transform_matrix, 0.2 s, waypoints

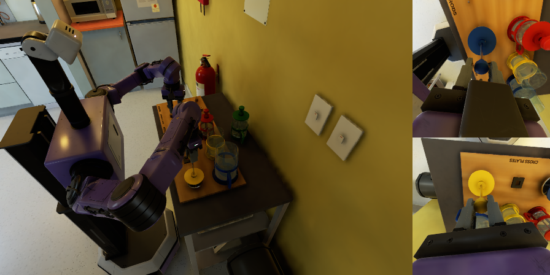R 405 -134 184, 0 0 -100, -25 97 0, 26. L 401 145 211, 0 0 -100, 92 -40 0, 35. Base. Camera 322 -675 818, 18 69 -70, 96 -29 -3
right matrix: -0.967 -0.253 -0.004 0.405 -0.253 0.967 -0.003 -0.134 0.004 -0.002 -1.000 0.184; gripper: 0.026
left matrix: 0.397 0.918 0.000 0.401 0.918 -0.397 0.003 0.145 0.003 -0.001 -1.000 0.211; gripper: 0.035
base: 0.000 0.000 0.000

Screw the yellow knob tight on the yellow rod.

right matrix: -0.990 0.143 -0.005 0.405 0.143 0.990 -0.001 -0.134 0.005 -0.001 -1.000 0.185; gripper: 0.023
left matrix: 0.018 1.000 -0.001 0.401 1.000 -0.018 0.003 0.145 0.003 -0.001 -1.000 0.211
